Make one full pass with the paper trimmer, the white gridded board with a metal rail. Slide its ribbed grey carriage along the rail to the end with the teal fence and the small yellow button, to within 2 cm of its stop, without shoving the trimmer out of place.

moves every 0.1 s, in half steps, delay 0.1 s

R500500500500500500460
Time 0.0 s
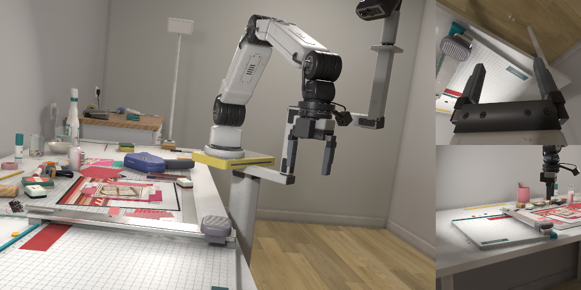C507 R548530433500600500572500430068

R494504503500510500460
R487508508500524500460
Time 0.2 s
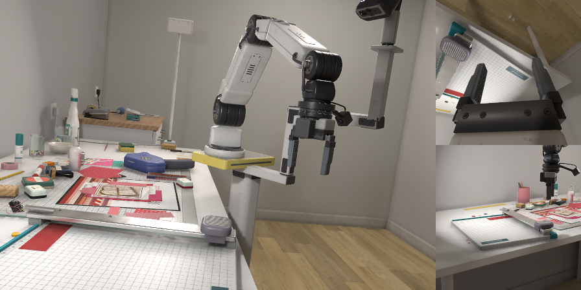C507 R548530433500600500571500430053

R472518518500534500460
R455528528500538500473
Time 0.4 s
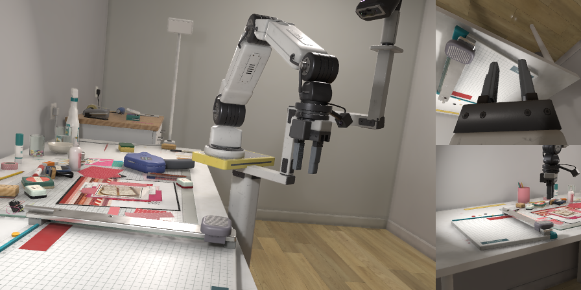C507 R547531434500600500564500423015

R437540539500540500500
R425550546500538500500
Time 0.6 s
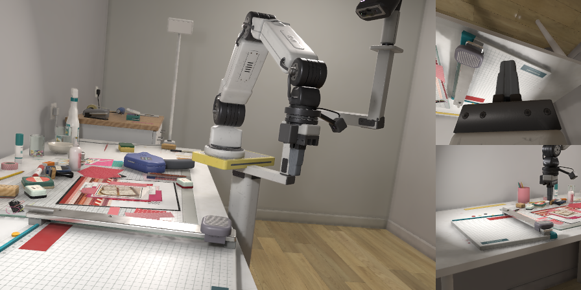C507 R541534437500600500553500415000

R422558551500538500500
R422564549500538500500
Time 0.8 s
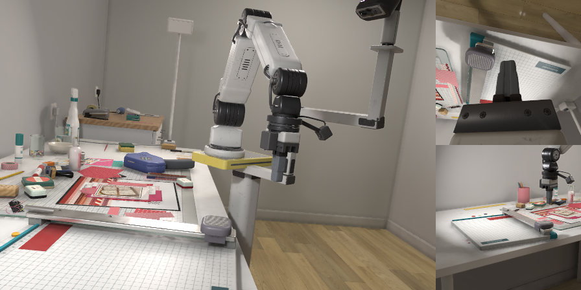C507 R533540443500600500541500409000

R429562544500538500500
R440558538500538500500
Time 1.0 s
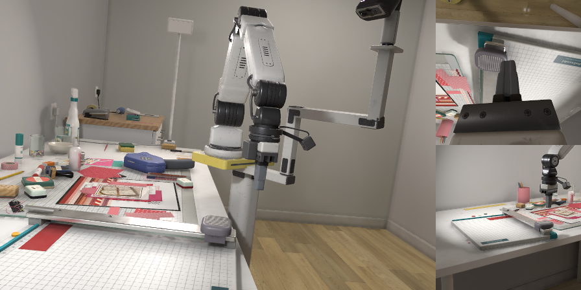C507 R525547448500600500527500404000

R457546528500538500500
R472532518500538500500
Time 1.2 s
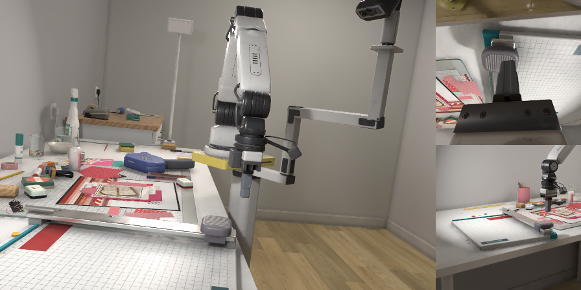C507 R520552451500600500514500401000

R485516508500530500500
R494506503
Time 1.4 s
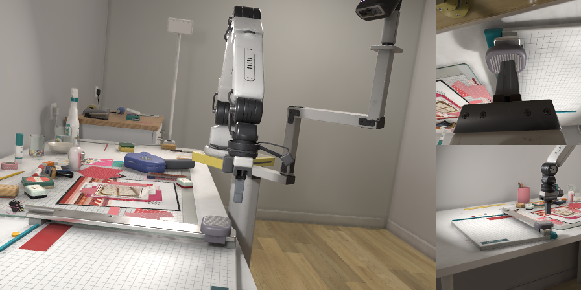C507 R517555453500600500501500400000

hold
hold
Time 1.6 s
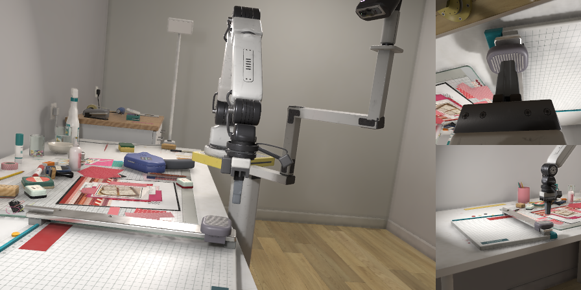C507 R517555453500600500497500400000

R504508499
R508520501
R514538500
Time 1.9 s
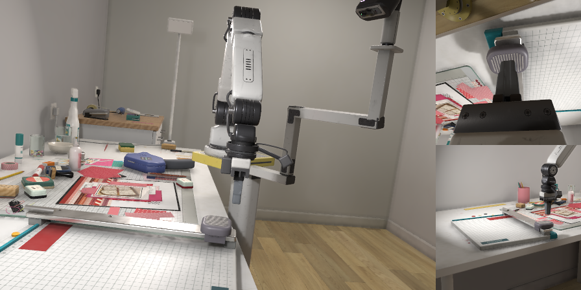C507 R517556453500600500497500400000

R518552502
R514556500
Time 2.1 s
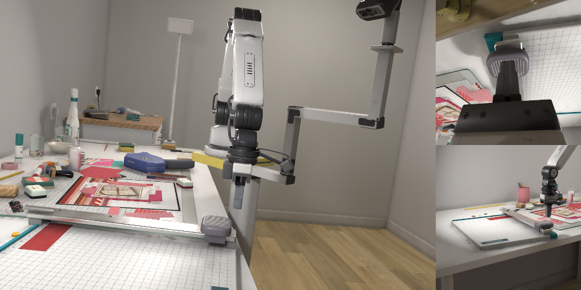C507 R518559453500600500497500400000

R506552501
R490536499
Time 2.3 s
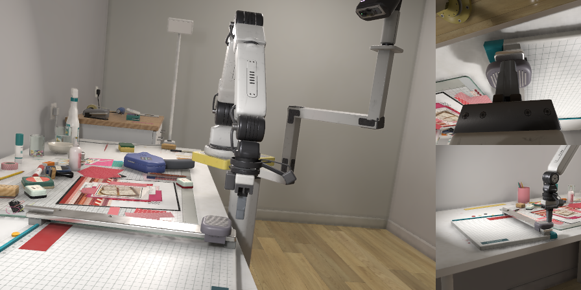C507 R520565453500600500498500400000

R476518499
R464506501
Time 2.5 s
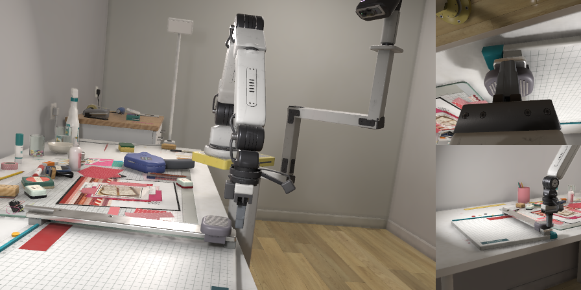C507 R520570453500600500498500400000

R458502502
R440500502
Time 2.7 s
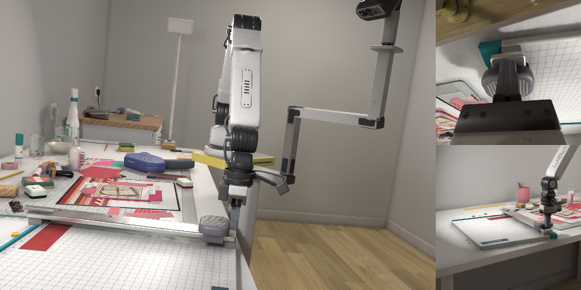C507 R516570453500600500498500400000

R424500502
R406500502
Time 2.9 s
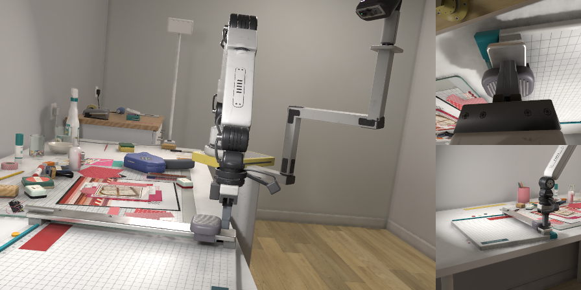C507 R511570453501600500498500400000

R395500502
R389500503
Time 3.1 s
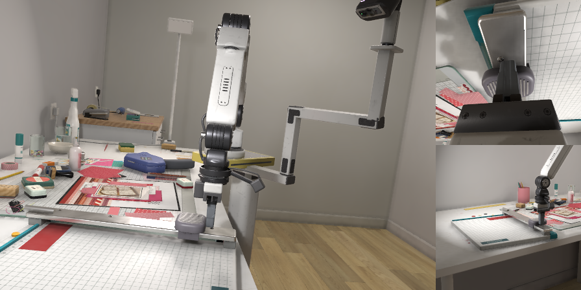C507 R501570453501600500498500400000

R389500503500500502500
R389500503
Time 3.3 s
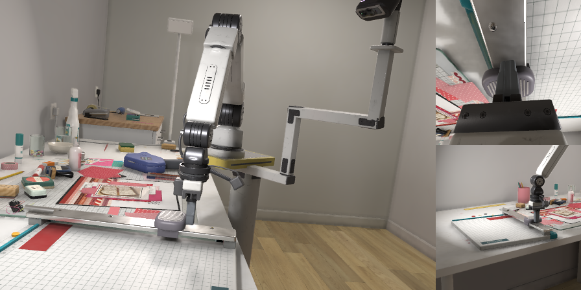C507 R490570454501600500498500400000

R389500503
R389500503
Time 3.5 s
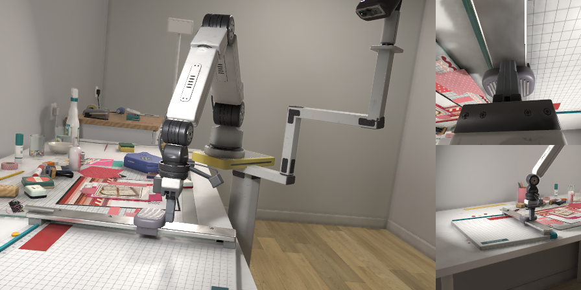C507 R479570454500600500498500400000

R389500503
R393500502
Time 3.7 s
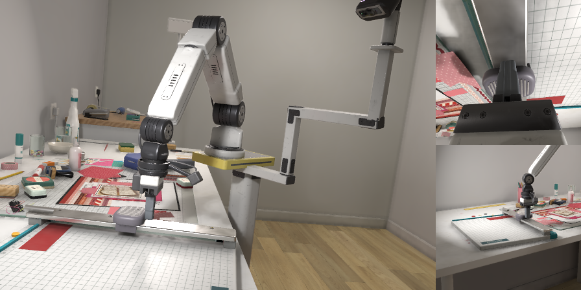C507 R467570455500600500498500400000

R399500501
R415500501
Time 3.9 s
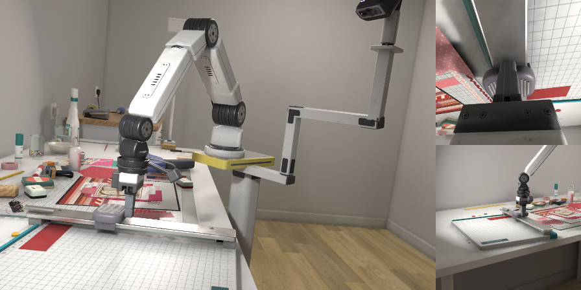C507 R456570455500600500498500400000

R432500501
R454500500
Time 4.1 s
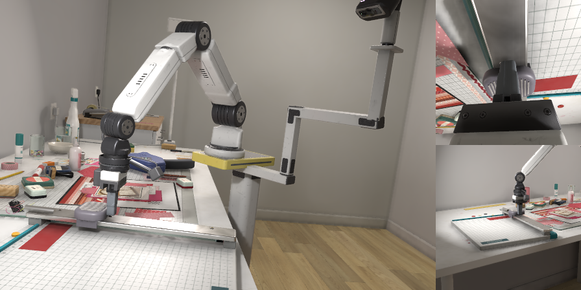C507 R447570455500600500498500400000

R470500500
R486500500
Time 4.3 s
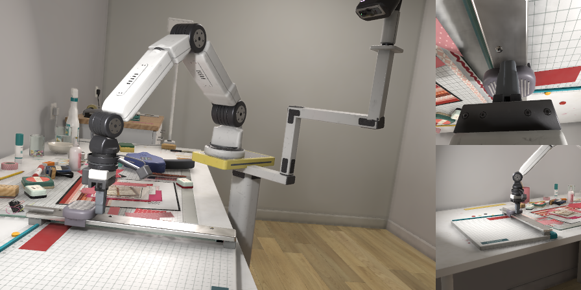C507 R441570455500600500498500400000

hold
hold
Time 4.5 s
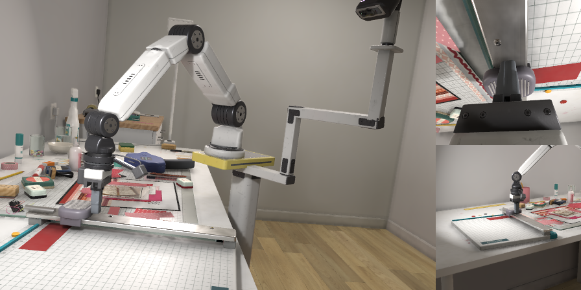C507 R440570455500600500498500400000

R508490499500500500540
R514478500500500500540
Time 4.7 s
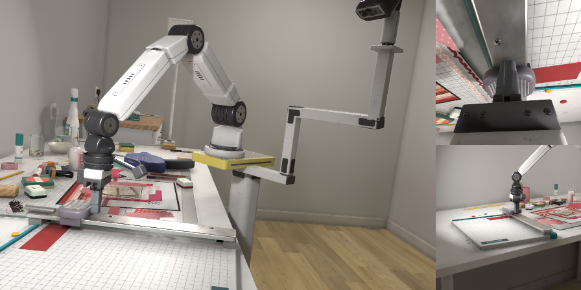C507 R439570455500600500498500400000

R520454499500500500540
R522432499500500500540
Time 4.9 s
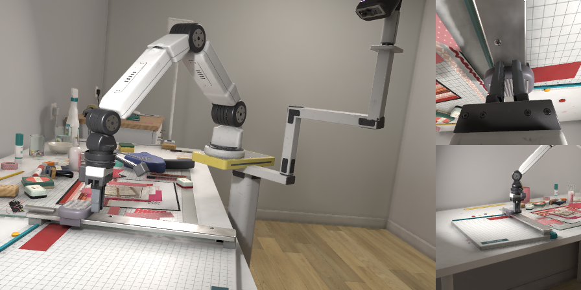C507 R441568455500600500498500400021

R520418499500500500528
R516420500
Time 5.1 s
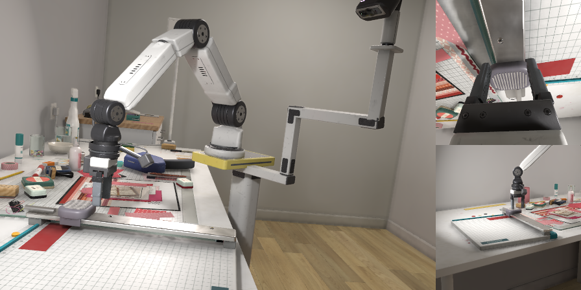C507 R443562455500600500498500400060

R512438500
R508460499
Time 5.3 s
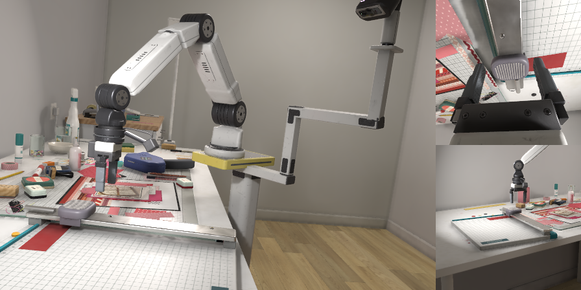C507 R445553455500600500498500400067

R504482499
hold
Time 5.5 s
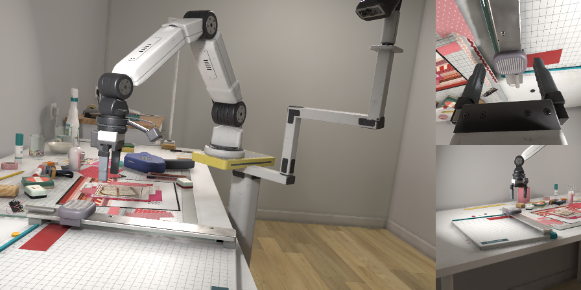C507 R446549455500600500498500400067

hold
hold
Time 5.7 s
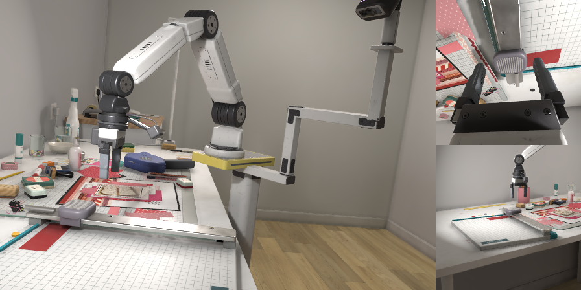C507 R446548455500600500498500400067

hold
hold
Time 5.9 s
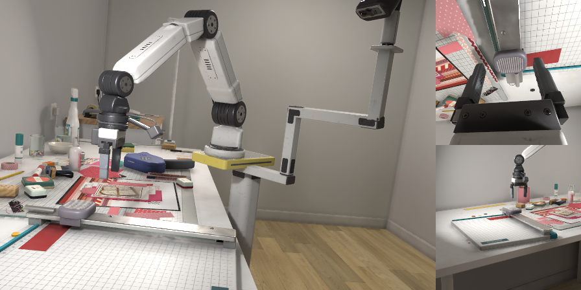C507 R446548455500600500498500400067

hold
hold
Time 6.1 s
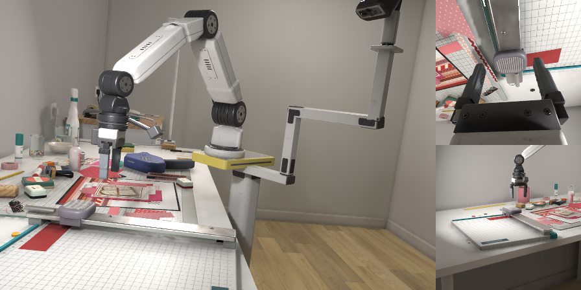C507 R446548455500600500498500400067

hold
hold
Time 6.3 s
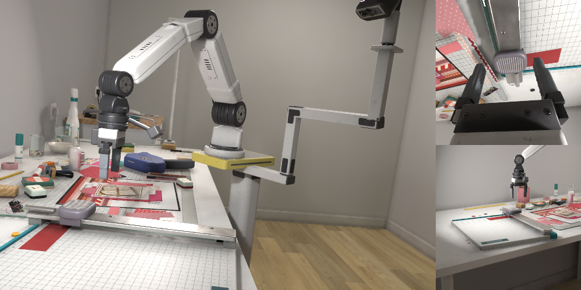C507 R446548455500600500498500400067

done
